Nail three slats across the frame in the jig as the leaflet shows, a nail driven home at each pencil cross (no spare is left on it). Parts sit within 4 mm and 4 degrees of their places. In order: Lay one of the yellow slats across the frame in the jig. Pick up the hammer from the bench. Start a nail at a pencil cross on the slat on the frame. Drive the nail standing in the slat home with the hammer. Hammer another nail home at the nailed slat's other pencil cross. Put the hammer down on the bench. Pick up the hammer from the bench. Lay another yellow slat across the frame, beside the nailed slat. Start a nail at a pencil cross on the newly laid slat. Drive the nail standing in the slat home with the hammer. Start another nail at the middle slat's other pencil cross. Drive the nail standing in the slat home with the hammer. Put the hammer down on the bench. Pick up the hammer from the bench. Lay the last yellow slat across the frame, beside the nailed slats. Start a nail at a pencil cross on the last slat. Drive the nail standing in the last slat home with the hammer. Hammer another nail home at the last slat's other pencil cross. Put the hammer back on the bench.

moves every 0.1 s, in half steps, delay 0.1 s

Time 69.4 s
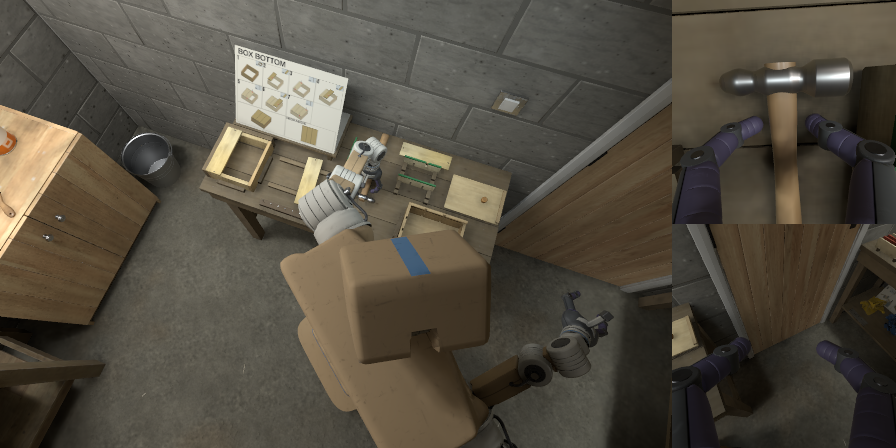C572 R658753278564557551562500422059t500462646i500538647e571756219 L522842401494599484406500535038t500527646i500473647e499747361

L499496496
hold
Lt500495500i500505500
L499494496500498500500
L499492496t500495500i500505500
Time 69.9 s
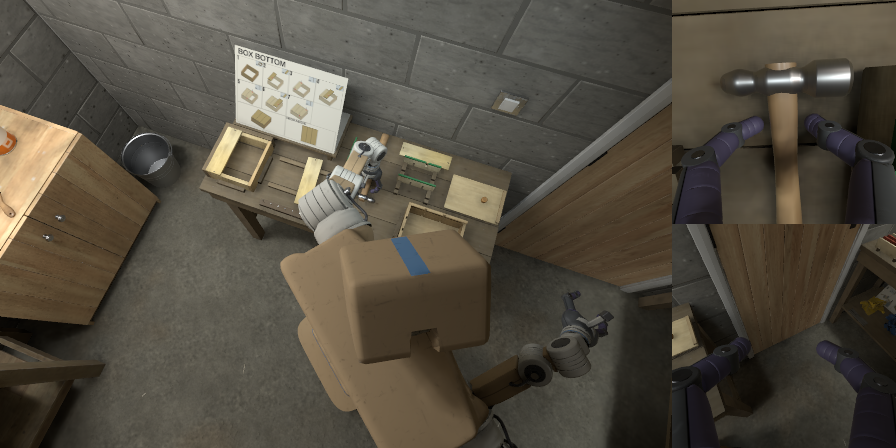C572 R658753278564557551562500422059t500462646i500538647e571756219 L522841401494598484406500535031t500524646i500476647e499747361

Lt500495500i500505500
Lt500495500i500505500
Lt500495500i500505500
Lt500499500i500505500
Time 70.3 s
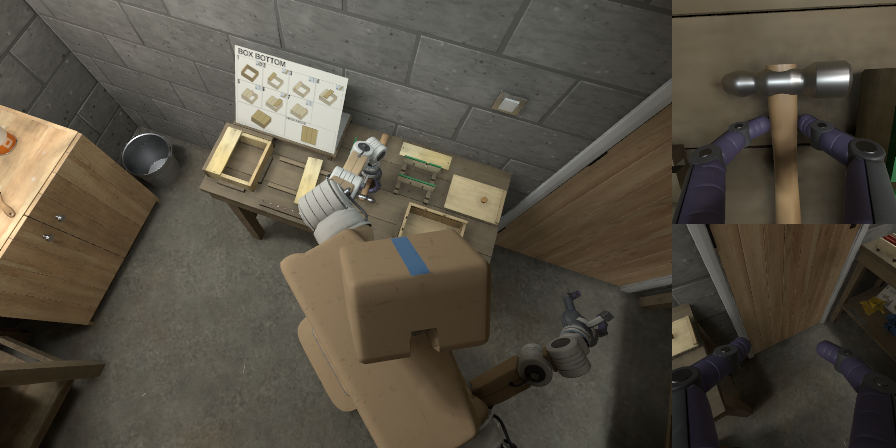C572 R658753278564557551562500422059t500462646i500538647e571756219 L522841401494598484406500535022t500519646i500481647e499747360

Lt500496499i500507498
Lt500485493i500522490
Lt500474487i500535480
Lt500472485i500539476
L498494498t500472486
Lt500473486
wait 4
L498492498
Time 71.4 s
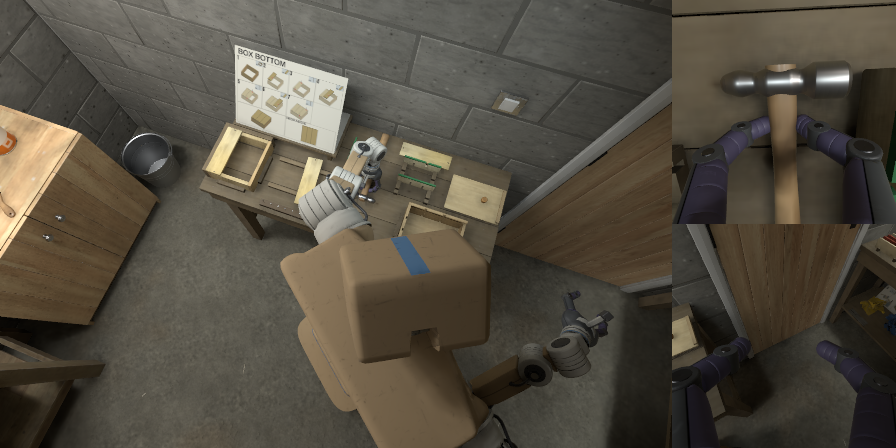C572 R658753278564557551562500422059t500462646i500538647e571756219 L522841401494598484406500535017t500517645i500483646e499747360

hold
hold
hold
Le501490515
